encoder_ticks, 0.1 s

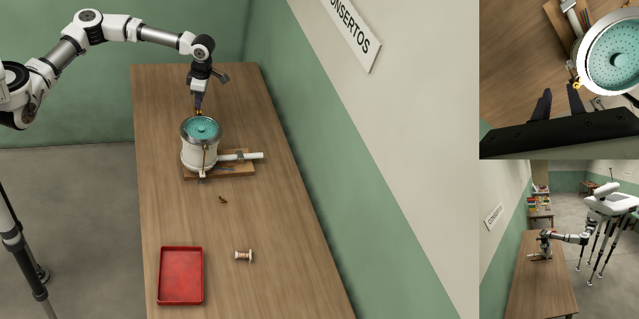R joints -38 102 91 86 79 91 -8, 806 -51 215, 0 1 -100, -64 -77 -1, 30. Torso joints 676. Base. Camera 182 -1041 1200, 45 52 -73, 83 -54 13
1610,3207,3078,3032,2943,3078,1953,30,676,0,0,2048

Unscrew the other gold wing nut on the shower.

1587,3209,3070,3083,2940,3075,1965,30,676,0,0,2048
